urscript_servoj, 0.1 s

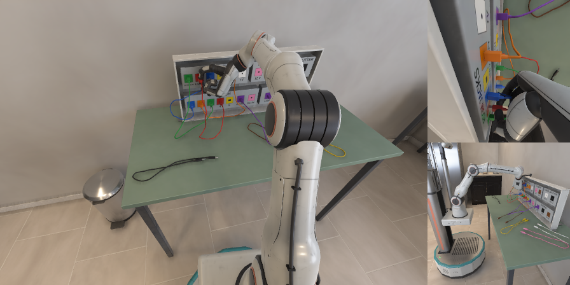R joints 7 27 68 20 91 77, 775 142 232, 43 90 -10, -15 -4 -99, 0, tips 21 52 155, 26 79 158, 9 64 89, -14 61 79, -32 60 72. Torso joints 312. Base. Camera 23 148 583, 71 -7 -70, -10 -100 0
servoj([0.1217, 0.4780, 1.1897, 0.3537, 1.5955, 1.3356])
rq_move(255)
set_thumb([0.021, 0.052, 0.155])
set_index([0.026, 0.079, 0.158])
set_middle([0.009, 0.064, 0.089])
set_ring([-0.014, 0.061, 0.079])
set_little([-0.032, 0.060, 0.072])
set_torso([0.312])
set_base([0.000, 0.000, 0.0000])

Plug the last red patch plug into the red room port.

servoj([0.1210, 0.4903, 1.1714, 0.3494, 1.6027, 1.3385])
set_thumb([0.030, 0.086, 0.133])
set_index([0.034, 0.045, 0.132])
set_middle([0.009, 0.064, 0.088])
set_little([-0.031, 0.060, 0.072])
set_base([0.000, 0.000, -0.0003])
